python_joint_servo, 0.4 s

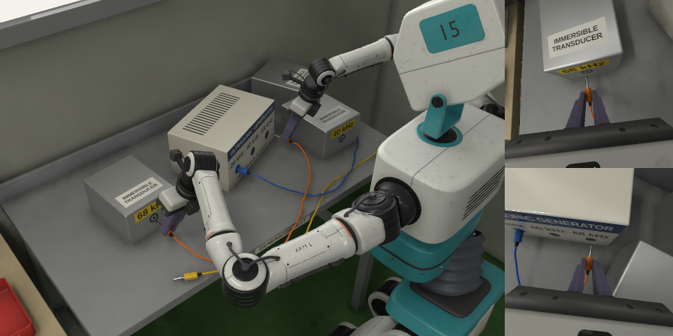R joints 110 21 -109 91 -84 63 -129, 553 -29 915, 31 17 -94, 32 -95 -7, 16. L joints 70 77 -60 106 -112 87 -154, 496 471 910, 36 20 -91, 3 -98 -20, 15. Torso joints 287. Base. Camera -346 981 1919, 55 -53 -64, -69 -72 0
right.servo_j([1.923, 0.362, -1.896, 1.580, -1.472, 1.096, -2.243])
right.gripper.move(0.016)
left.servo_j([1.219, 1.347, -1.053, 1.855, -1.947, 1.524, -2.691])
left.gripper.move(0.015)
torso.move(0.287)
base.move(0.000, 0.000, 0.000)

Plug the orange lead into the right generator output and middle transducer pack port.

right.servo_j([1.904, 0.321, -1.875, 1.481, -1.395, 1.158, -2.325])
right.gripper.move(0.000)
left.servo_j([1.284, 1.309, -1.108, 1.815, -1.938, 1.566, -2.697])
left.gripper.move(0.000)
